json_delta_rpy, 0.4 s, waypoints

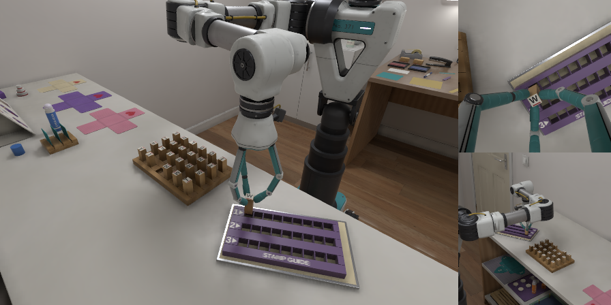R 588 -1 77, 1 0 -100, 57 82 0, 17, tips 0 -16 199, 12 7 199, -13 8 199. Base. Camera 950 220 477, -66 -51 -56, -61 79 0

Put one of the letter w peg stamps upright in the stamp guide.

{"arm": {"position": {"x": 0.0, "y": 0.3, "z": -21.3}, "rotation": {"roll": 0.1, "pitch": -0.1, "yaw": 0.0}, "grip": 0.01, "thumb": {"thumb_x": 0.0, "thumb_y": 4.6, "thumb_z": -1.2}, "index": {"index_x": -3.0, "index_y": -1.2, "index_z": -1.0}, "middle": {"middle_x": 5.3, "middle_y": -4.5, "middle_z": -2.0}}, "base": {"forward": 0.0, "left": 0.1, "turn_left": 0.0}}
